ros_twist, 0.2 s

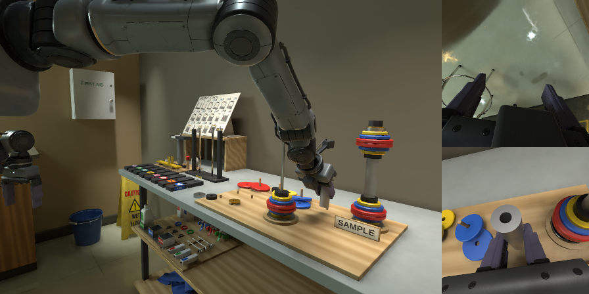R 376 -819 88, 54 -46 -71, -65 -76 0, 28. L 278 161 22, 0 0 -100, 0 -100 0, 94. Base. Camera -391 -611 309, 98 15 -12, 16 -99 1

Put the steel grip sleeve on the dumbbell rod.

right_twist: {linear: {x: -0.070, y: 0.015, z: 0.207}, angular: {x: 0.00, y: 0.00, z: 0.00}}
right_gripper: {position: 0.000}
left_twist: {linear: {x: 0.000, y: 0.000, z: 0.000}, angular: {x: 0.00, y: 0.00, z: 0.00}}
left_gripper: {position: 0.094}
cmd_vel: {linear: {x: 0.000, y: 0.000}, angular: {z: 0.00}}
